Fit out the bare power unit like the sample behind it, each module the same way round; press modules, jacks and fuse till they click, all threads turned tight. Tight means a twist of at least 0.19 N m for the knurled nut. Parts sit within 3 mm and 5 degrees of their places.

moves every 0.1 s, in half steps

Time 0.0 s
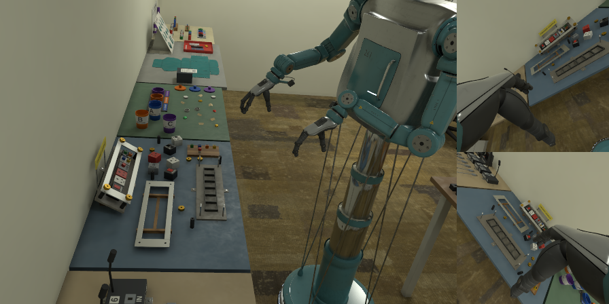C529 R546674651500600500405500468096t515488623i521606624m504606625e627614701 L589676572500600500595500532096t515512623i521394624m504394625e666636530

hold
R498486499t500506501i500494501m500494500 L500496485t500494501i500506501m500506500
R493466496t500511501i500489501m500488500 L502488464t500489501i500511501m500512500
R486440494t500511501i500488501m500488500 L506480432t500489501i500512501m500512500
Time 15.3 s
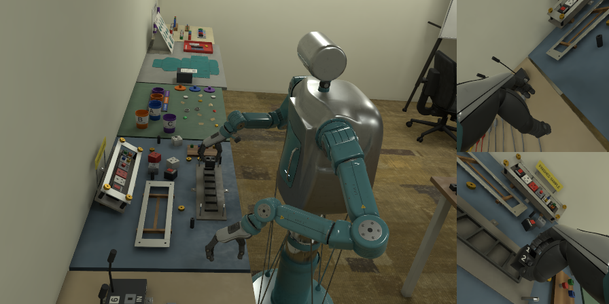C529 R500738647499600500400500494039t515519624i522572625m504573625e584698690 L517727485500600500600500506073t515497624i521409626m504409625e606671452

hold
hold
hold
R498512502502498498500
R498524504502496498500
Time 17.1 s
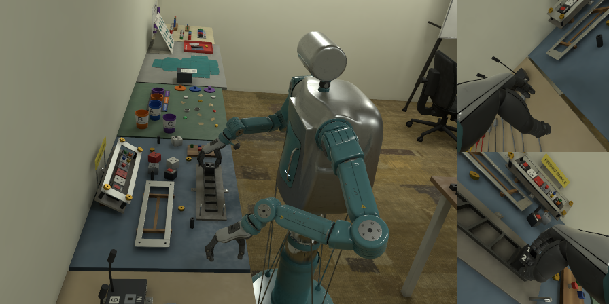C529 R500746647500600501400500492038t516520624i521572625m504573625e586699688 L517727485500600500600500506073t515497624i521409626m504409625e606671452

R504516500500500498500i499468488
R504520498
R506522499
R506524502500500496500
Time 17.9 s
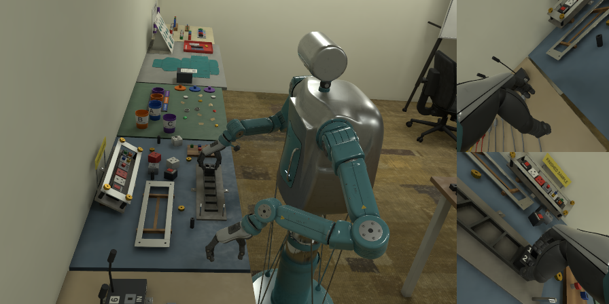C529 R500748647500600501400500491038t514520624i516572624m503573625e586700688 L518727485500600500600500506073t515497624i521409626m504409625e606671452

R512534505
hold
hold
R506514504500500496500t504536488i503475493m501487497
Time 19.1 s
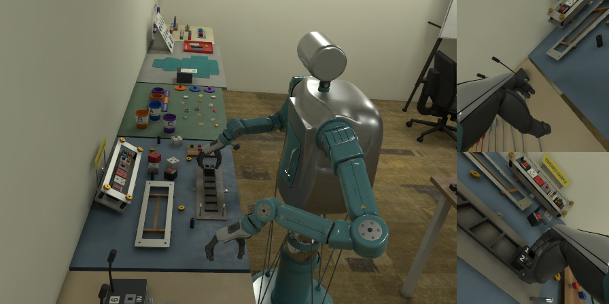C529 R500746647500600501400500492053t514512624i516580625m503580625e586699688 L517727485500600500600500506073t515497624i521409626m504409625e606671452

R498468500t501490500i502512500
R494454501500494500500i504505500
R482444504500486500500t500499500m500501500
R445452513500472500500
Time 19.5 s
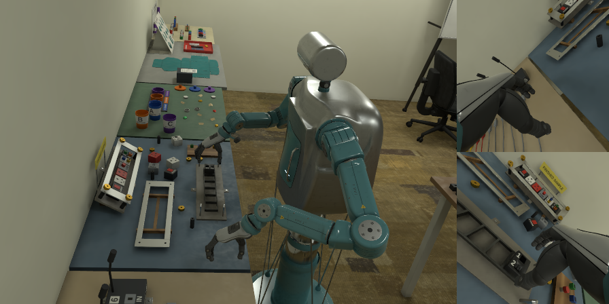C529 R498737648500600501401500487074t515502624i520591625m504591625e582696692 L517727485500600500600500506073t515497624i521409626m504409625e606671452

R408468522500460498500t500501500
R385484529498452500500
R381494530498450500500
R385504529498452500500
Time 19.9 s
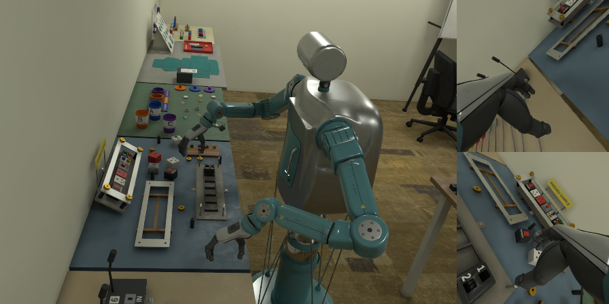C529 R477732653501600501410501456073t515503624i521591625m504590625e563689693 L517727485500600500600500506073t515497624i521409626m504409625e606671452

R392512525498454502500
R414528521500460502500
R441540515500468502500
R471542508500480500500
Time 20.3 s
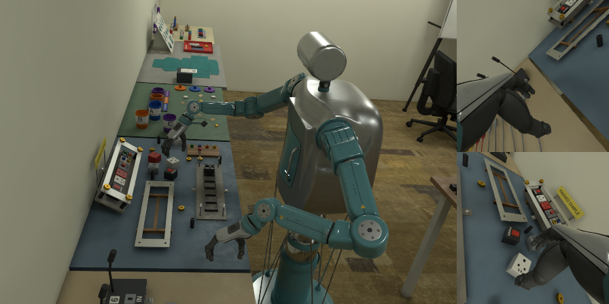C529 R459737657500600500426500433073t515503624i521591625m504590625e545686683 L517727485500600500600500506073t515497624i521409626m504409625e606671452

R490536503
R500522502502498502500
hold
hold
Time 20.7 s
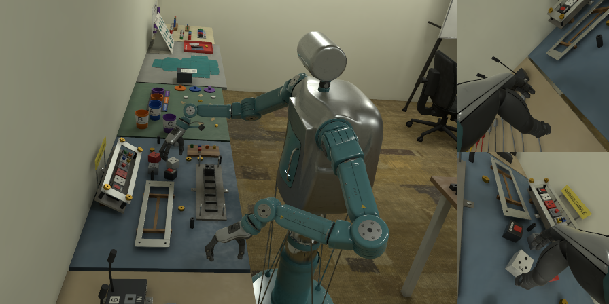C529 R457742658500600500429500430073t515503624i521591625m504590625e543686681 L517727485500600500600500506073t515497624i521409626m504409625e606671452

hold
R500518502t500504500i500497500m500497500
R500534504500500498500t500510500i500492500m500492500
R500538502t500513500i500488500m500488500
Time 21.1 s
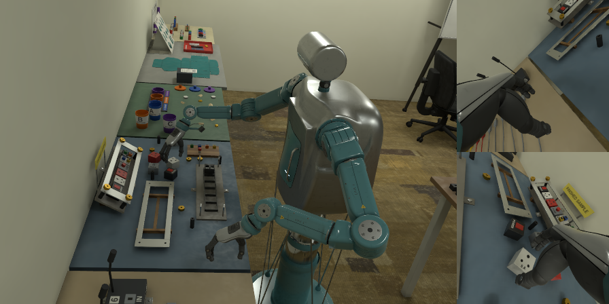C529 R457746658500600500429500430066t515507624i521588625m504587625e542687679 L517727485500600500600500506073t515497624i521409626m504409625e606671452

R500530502t500512500i500488500m500488500
R502518500t500511500i500488500m500488500
Rt500501500i500496500m500497500
R500502500t500506499i500496499m500498499
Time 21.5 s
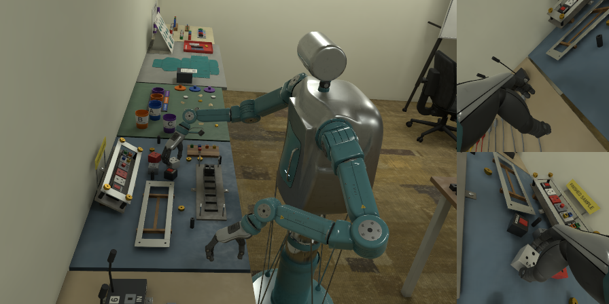C529 R457750658500600500429500430043t515517624i521575626m504575625e542688678 L517727485500600500600500506073t515497624i521409626m504409625e606671452

Rt501519496i500489498m500496498
Rt502530492i500482496m501491498
Rt503530492i500481496m501491498
Rt503531491i499479495m500488497
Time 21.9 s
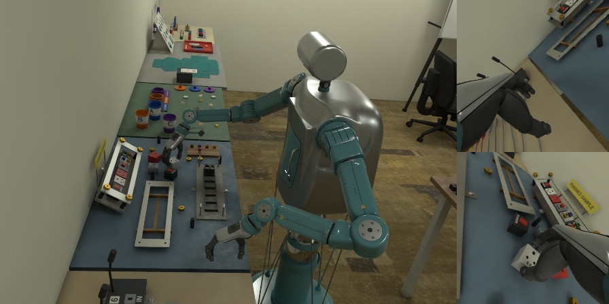C529 R457750658500600500429500430039t515520624i521574625m504575625e542688678 L517727485500600500600500506073t515497624i521409626m504409625e606671452

Ri499478495m500487497
hold
hold
hold
R500482500500502500500
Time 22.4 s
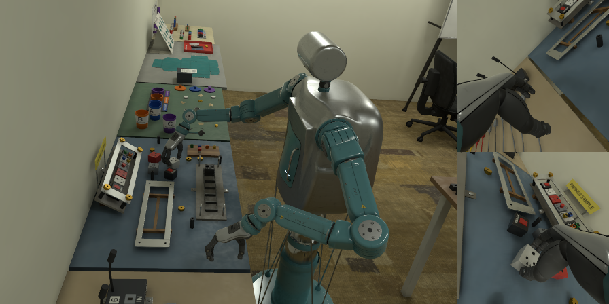C529 R457750658500600500429500430039t515520624i521573625m504574625e542688678 L517727485500600500600500506073t515497624i521409626m504409625e606671452

R500458498500504500500
R507428489500512500500
R520412474500520500500
R543420445500526500500
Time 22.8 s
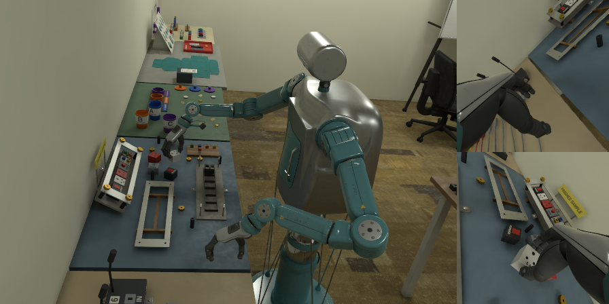C529 R459737656500600500423500436039t515520624i521573626m504574625e546686684 L517727485500600500600500506073t515497624i521409626m504409625e606671452

R561442417500528500500
R573470398500530500500
R577488392498530498500
R579498390498530498500
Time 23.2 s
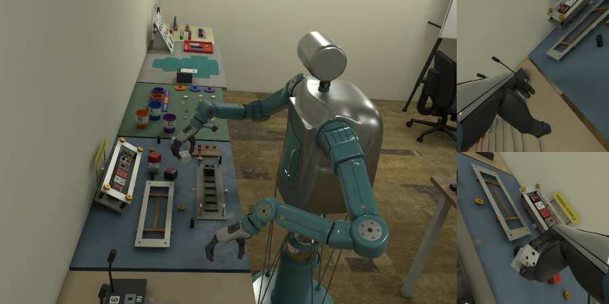C529 R473729637500600501412501453039t515520624i521573626m504574625e554691686 L517727485500600500600500506073t515497624i521409626m504409625e606671452

R579500392498530500500e524554450
R579500392498530500500t504532490i499480494m500489497
R577500394498530500500
R575502396500528500500
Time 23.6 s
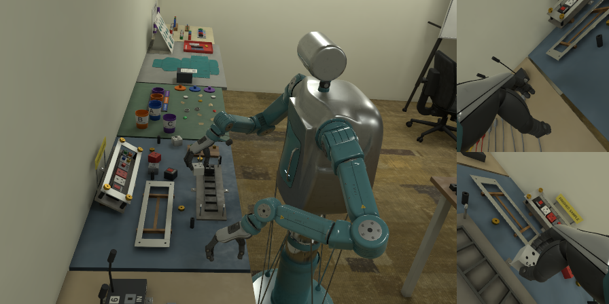C529 R490729614500600500404500473039t516520624i520573625m504574625e559702673 L517727485500600500600500506073t515497624i521409626m504409625e606671452

R572508402500528500500
R559522419500524500500
R543534439500520500500
R525540466500512500500
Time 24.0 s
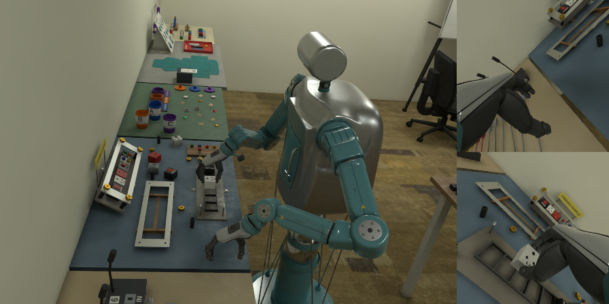C529 R502733596500600499400500491039t516520624i520574625m503574625e563710657 L517727485500600500600500506073t515497624i521409626m504409625e606671452

R509538489
R502524500
Rt501532490
R500500500500500500500
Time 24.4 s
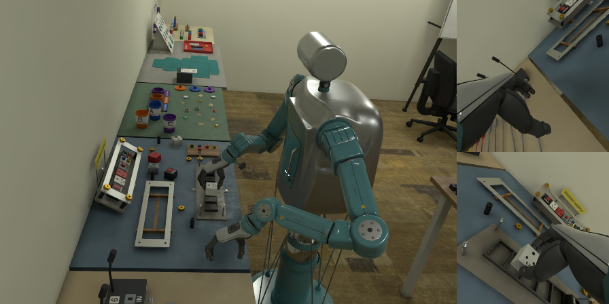C529 R503738595500600499400500493039t516520624i520574625m503574625e566711656 L517727485500600500600500506073t515497624i521409626m504409625e606671452

hold
hold
R500512500502498500500
R502526502502496500500
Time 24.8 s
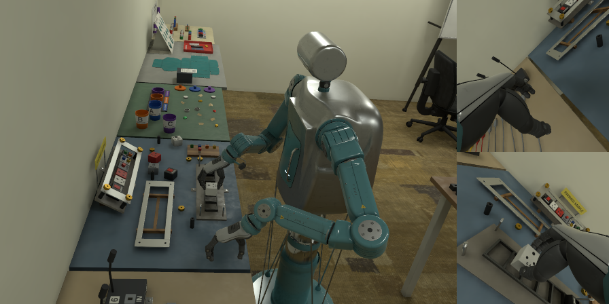C529 R503739595500600500400500493039t515520624i520574625m503574625e566712656 L517727485500600500600500506073t515497624i521409626m504409625e606671452

R502530502502496500500
R500524500
R500516498
R500512500
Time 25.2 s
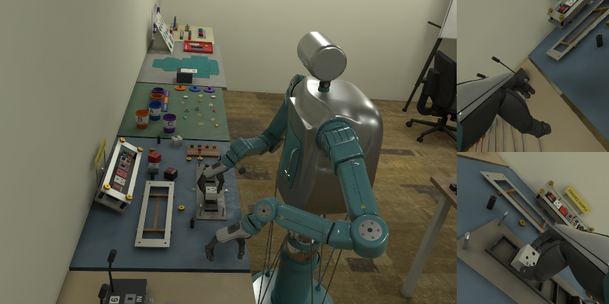C529 R503744595500600501400500491039t515520624i520574625m503574625e567712657 L517727485500600500600500506073t515497624i521409626m504409625e606671452

R500508500
R500508500
hold
hold
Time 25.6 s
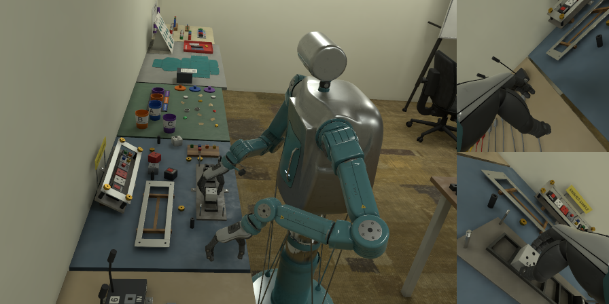C529 R504745595500600501400500491039t515520624i520573625m503574625e568712657 L517727485500600500600500506073t515497624i521409626m504409625e606671452

hold
R500504500t504543483i500472491m501485495
R502508502t504546481i500470490m501484495
R502512502t504546480i500470489m501484494
R502516502500500498500
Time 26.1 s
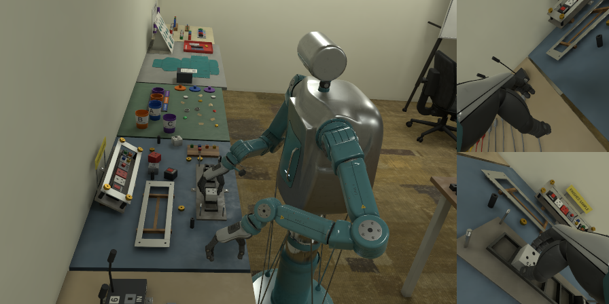C529 R504746595500600500400500491038t515520624i521573625m504574625e568712657 L517727485500600500600500506073t515497624i521409626m504409625e606671452

R504520502
R504520502502500496500
R504524502
R506526502
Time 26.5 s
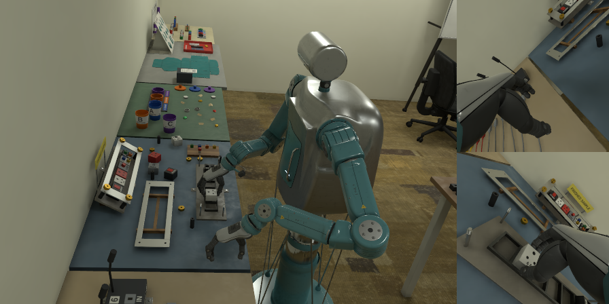C529 R504747595500600501400500491038t515520624i521573625m504574624e568712657 L518727485500600500600500506073t515497624i521409626m504409625e606671452

R506530504e501500508
R508534505502500496500
R508530505
R507534507
